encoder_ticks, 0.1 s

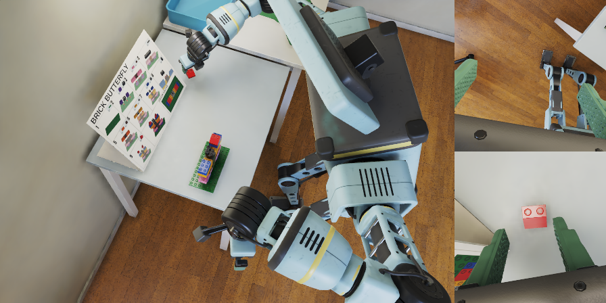R joints 94 62 -90 97 -122 76 98, 521 -436 810, 19 -28 -94, -83 -56 1, 49. L joints 15 127 28 111 130 -90 34, 386 355 1176, 0 0 -100, 0 -100 0, 110. Torso joints 427. Base. Camera 458 553 2023, -6 -45 -89, -100 2 5
3120,2750,1028,3154,654,2915,3164,49,2222,3498,2368,3316,3528,1027,2435,110,427,0,0,2048

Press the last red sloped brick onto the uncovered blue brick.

3102,2731,1033,3105,655,2917,3217,49,2222,3498,2368,3316,3528,1027,2435,110,427,0,0,2048
